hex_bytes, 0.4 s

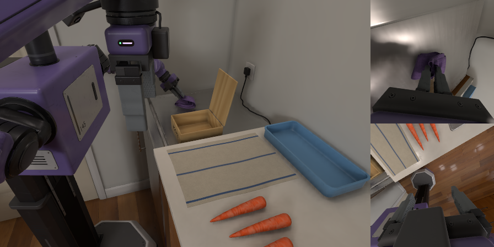R -68 171 310, 0 100 0, 0 0 -100, 94. L -24 555 1112, 63 77 -11, 75 -64 -13, 14. Base. Camera 1455, 0 56 83, 100 0 0

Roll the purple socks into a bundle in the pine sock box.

8008008008008008000008018786949247F57EF9EE800800800
